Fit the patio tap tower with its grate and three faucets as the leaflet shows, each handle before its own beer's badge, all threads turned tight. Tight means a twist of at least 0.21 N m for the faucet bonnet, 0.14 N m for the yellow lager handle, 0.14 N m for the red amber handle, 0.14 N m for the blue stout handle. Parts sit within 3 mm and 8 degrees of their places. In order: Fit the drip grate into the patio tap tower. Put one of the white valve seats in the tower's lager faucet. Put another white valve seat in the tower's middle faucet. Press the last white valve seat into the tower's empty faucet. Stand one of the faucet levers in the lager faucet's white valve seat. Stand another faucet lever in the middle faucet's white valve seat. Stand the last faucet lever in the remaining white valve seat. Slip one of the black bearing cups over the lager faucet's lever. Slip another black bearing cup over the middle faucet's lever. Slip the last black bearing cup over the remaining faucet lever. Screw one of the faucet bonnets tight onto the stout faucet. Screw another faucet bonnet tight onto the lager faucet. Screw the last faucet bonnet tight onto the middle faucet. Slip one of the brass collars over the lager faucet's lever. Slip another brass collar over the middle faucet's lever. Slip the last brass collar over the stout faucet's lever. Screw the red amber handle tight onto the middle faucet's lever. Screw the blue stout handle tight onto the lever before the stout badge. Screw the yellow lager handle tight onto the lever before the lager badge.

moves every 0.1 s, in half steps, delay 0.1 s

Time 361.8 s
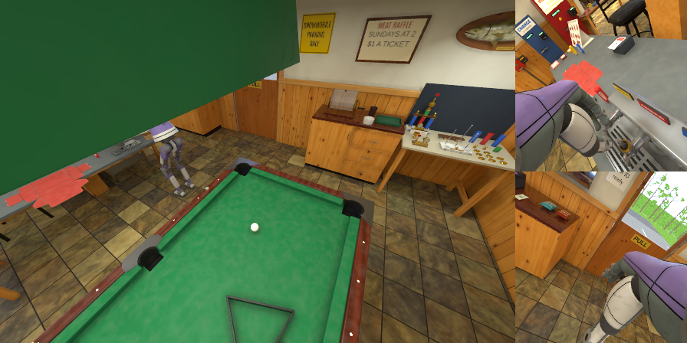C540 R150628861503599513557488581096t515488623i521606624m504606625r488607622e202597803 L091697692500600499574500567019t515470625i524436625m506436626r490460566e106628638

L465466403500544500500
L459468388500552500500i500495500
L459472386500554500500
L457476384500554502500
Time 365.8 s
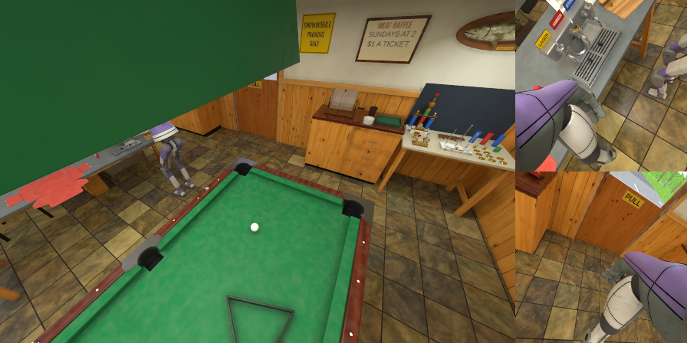C540 R160637861490599494578511561096t515488623i521606624m504606625r488607622e208602808 L125694606530587461540452422047t515484625i524422625m506422626r490460566e187654585

R529524497480530514500 L510498451497526488500e496456500
R527522497480530514500 L510498451497526488500e496458500
R527518497482530514500 L510496449500528486500e490454501
R524516499482530514500 L510494453502528486500e490460501
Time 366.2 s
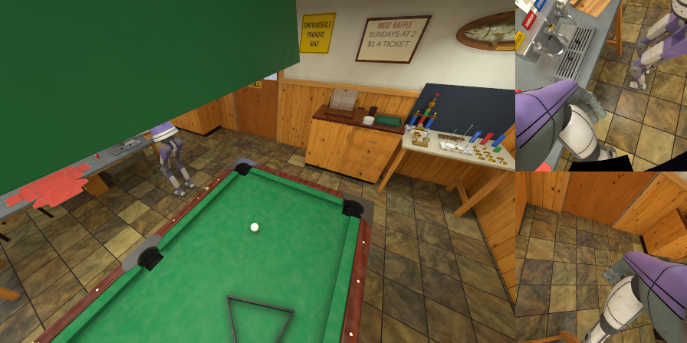C540 R166643860478596484588527540096t515488623i521606624m504606625r488607622e212606812 L128693595530584454520448417047t515484625i524422625m506422626r490460566e186645585

R522518499482530512500 L510492453502528486500e488462503
R520514498482532512500e517506506 L508490453501528488500e487460505
R520512498482532514500e518502504 L507490455504526486500e483460504
R518508498484532514500e520502504 L507490459503524488500e483462506
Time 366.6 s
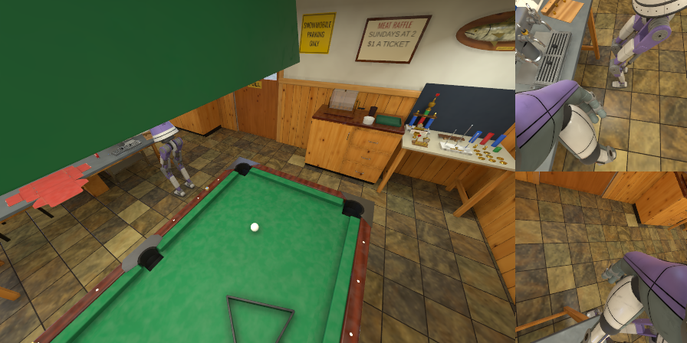C540 R170646859465591479591539516096t515488623i521606624m504606625r488607622e216608814 L130692585528582449498448415047t515484625i524422625m506422626r490460566e184637585

R518508500484532514500e521508507 L504490464503522490500e485466506
R518506502484530512500e519510506 L503494478e491478505
R516504502484528512500e519508506 L501498492500504498500
R514504502487524511500
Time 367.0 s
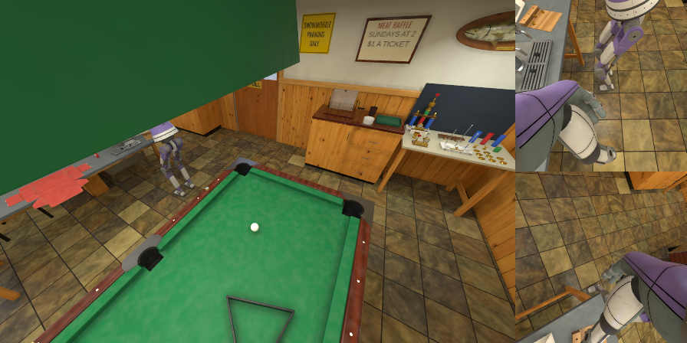C540 R173647859451585479587548491096t515488623i521606624m504606625r488607622e220609815 L130690578526581448482451415047t515484625i524422625m506422626r490460566e181630586

R508500501491518509500
hold
R500500500498504502500
R500500500
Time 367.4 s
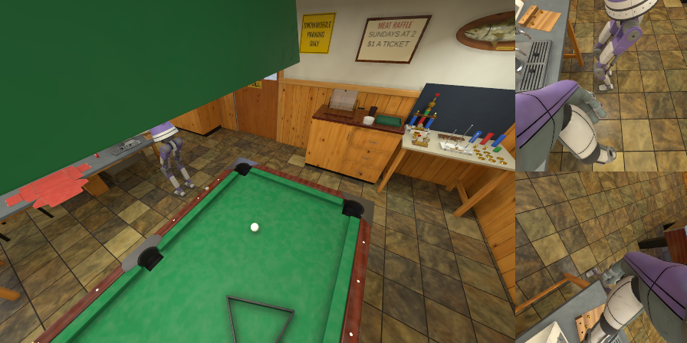C540 R175647860443580480582552476096t515488623i521606624m504606625r488607622e223611816 L130690578526581448482451415047t515484625i524422625m506422626r490460566e181630586

hold
R498500502 L500498498
R481498506504496502500 L494492483503500508500
R463496510507494507500 L486484464504498517500
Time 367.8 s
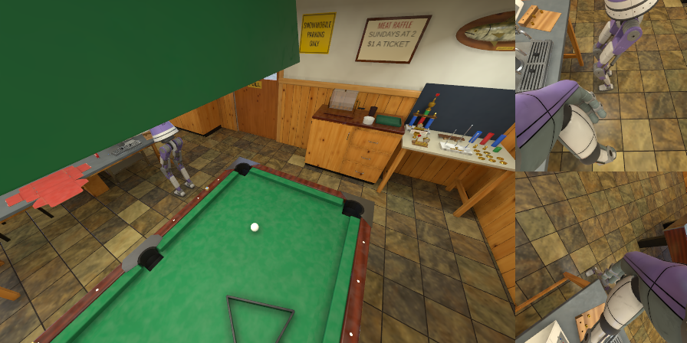C540 R174647860443580480582552476096t515488623i521606624m504606625r488607622e223611816 L130690577526581448482451415047t515484625i524422625m506422626r490460566e181630586

R450496510511492509500 L482478444507496525500
R447498510511492511500 L484474430508496531500
R447500510509492511500 L491472422508496533500
R446502512507492511500 L500472417508494535500
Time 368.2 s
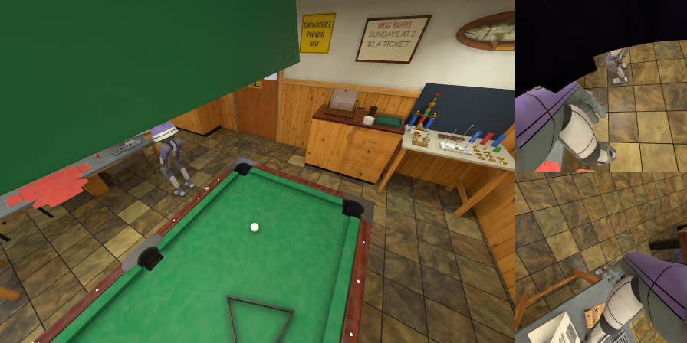C540 R164647862439577482579559484096t515488623i521606624m504606625r488607622e217611816 L126685566511588453494453412047t515484625i524422625m506422626r490460566e184632586

R447504510507492511500 L509478421508494535500
R445508508507492513500 L517484419510492535500
R449512506507492513500 L527494425508492535500
R449514506505492513500 L535502428508492535500
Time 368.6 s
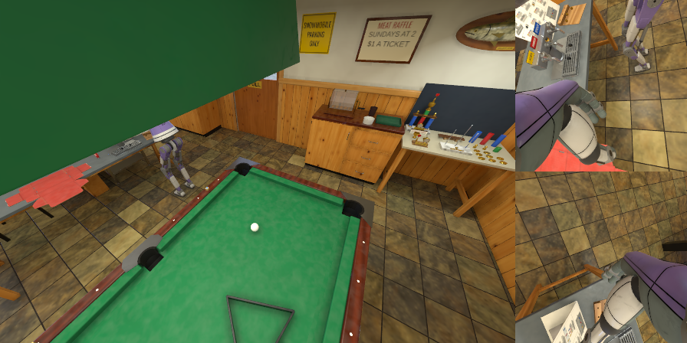C540 R153648864434573481575566491096t515488623i521606624m504606625r488607622e208612815 L128681550491591460509460409047t515484625i524422625m506422626r490460566e189636586

R447518506503494512500 L542512430508492535500
R449520504503494510500 L548520437510492533500
R453522503503494510500 L551532443510492533500
R460522501501494510500 L556542448510492533500
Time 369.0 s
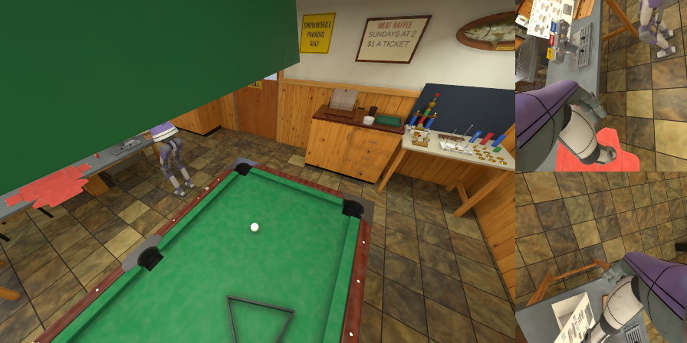C540 R142651865429568479570572496096t515488623i521606624m504606625r488607622e201616815 L136684536471589465523471407047t515484625i524422625m506422626r490460566e194643586

R477514503 L555552460510492533500
L552556470510490531500
L543554481509492525500
R500500500 L529542489506494517500
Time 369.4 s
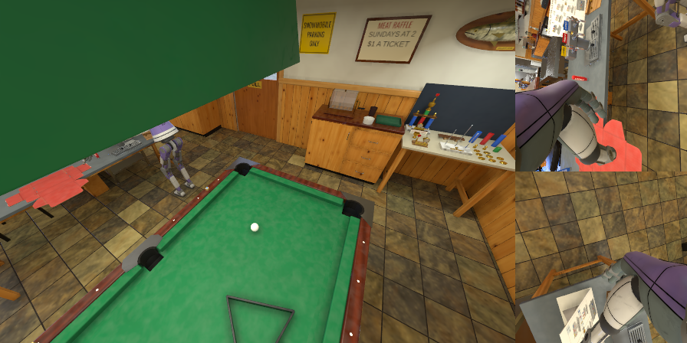C540 R138654865427565478567574498096t515488623i521606624m504606625r488607622e196619815 L146695529453583469534485407047t515484625i524422625m506422626r490460566e197653587

L515522496503496508500
L506508499
hold
L500500500
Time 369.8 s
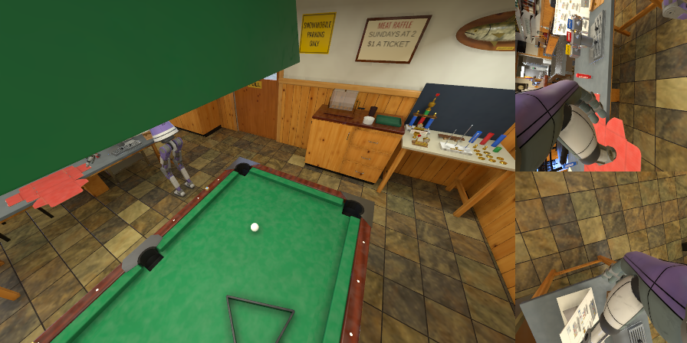C540 R138654865427565478567574498096t515488623i521606624m504606625r488607622e196619815 L149699528449581470537489408047t515484625i524422625m506422626r490460566e198658587

R502500498502500500500 L500504498498502498500
R502496496507492495500 L505520495493502487500
R505492493512484487500 L511542489487504474500
R506486487520474480500 L518564480476508461500
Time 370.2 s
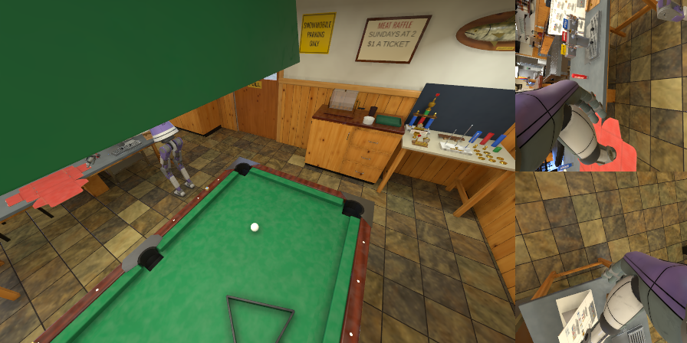C540 R139653865430567478569572502096t515488623i521606624m504606625r488607622e198618815 L150701527453582468535484408047t515484625i524422625m506422626r490460566e197658587

R510482485525470477500 L523578474469514452500
R512476487527466473500 L530576471464520449500
R513472489528466471500 L532568471463522451500
R513468491530466471500 L530560469463526453500
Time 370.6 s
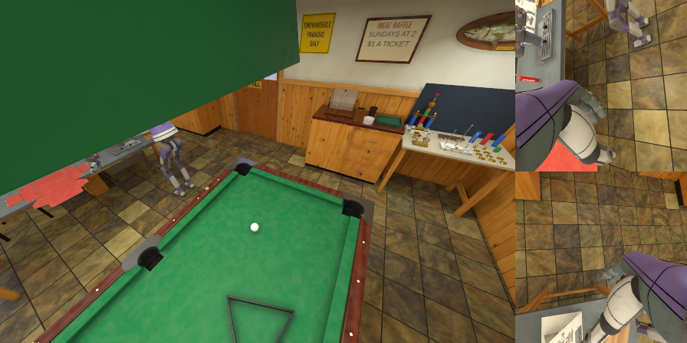C540 R141650862447582477577557529096t515488623i521606624m504606625r488607622e197612812 L156717521476585453515456412047t515484625i524422625m506422626r490460566e196658587

R515464492530466471500 L528554469463530455500
R515462494530468471500 L522546470465534458500
R515458496530468471500 L517540472466538460500e494492497
R515456496530470471500e512474485 L509534473468540462500
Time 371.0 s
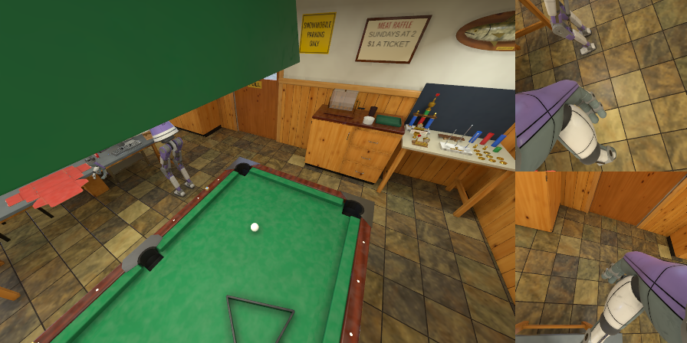C540 R145643861470595486575532557096t515488623i521606624m504606625r488607622e198604807 L161727514489576436479435427047t515484625i524422625m506422626r490460566e196659587

R515452496530470469500e515480490 L505532476470542464500
R514448498530472469500e513482489 L494530481472546467500
R512448497530474471500e516480488 L488528484473548469500
R510456497525478477500e513484491 L481530492475552469500
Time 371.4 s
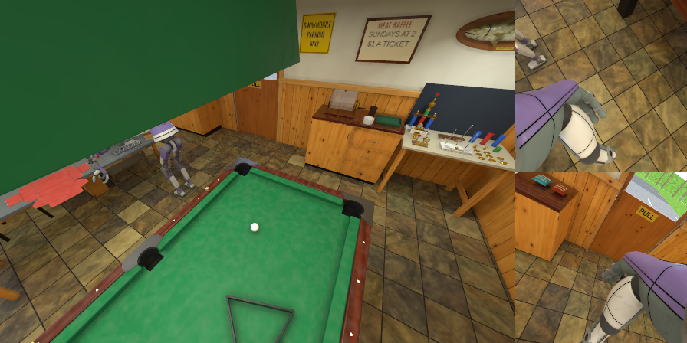C540 R149633861492600503565503576096t515488623i521606624m504606625r488607622e201599804 L161733509484564425443432454047t515484625i524422625m506422626r490460566e194658587

R506466497518484484500e511488493 L474530499479554471500
R504482498509492491500e504494496 L469532506481556474500
Re502498500 L464534514485558476500
L461538524489558477500
